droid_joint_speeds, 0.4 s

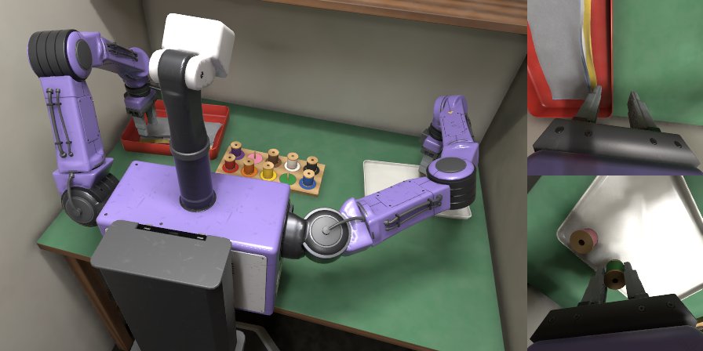R joints 116 61 50 63 79 97 85, 551 -544 854, 0 0 -100, -87 49 0, 32. L joints 162 8 -6 109 10 -62 96, 468 314 927, 0 -1 -100, -99 12 0, 48. Torso joints 635. Base. Camera -422 -210 1699, 69 12 -71, 19 -98 2

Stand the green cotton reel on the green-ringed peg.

[0.38, 0.08, -0.04, 0.44, -0.20, 0.28, 0.14, 0.77, 0.00, 0.00, 0.00, 0.00, 0.00, 0.00, 0.00, 0.49, 0.000, 0.000, 0.000, 0.000]
